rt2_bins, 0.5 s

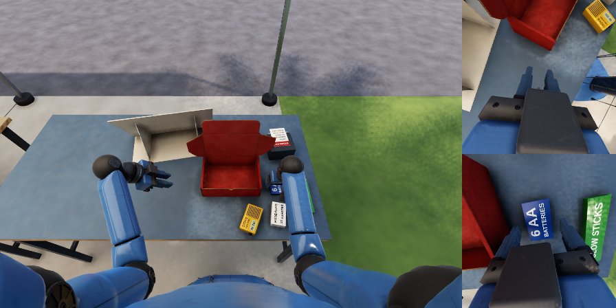R 528 -205 822, 21 0 -98, 0 -100 0, 82. L 483 241 940, 25 -53 -81, -94 -33 -7, 28. Base. Head 0 54. Camera 103 0 1634, 59 0 -81, 0 -100 0

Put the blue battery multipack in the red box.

0 134 128 111 128 128 128 33 128 128 128 128 128 128 179 128 128 128 128 128
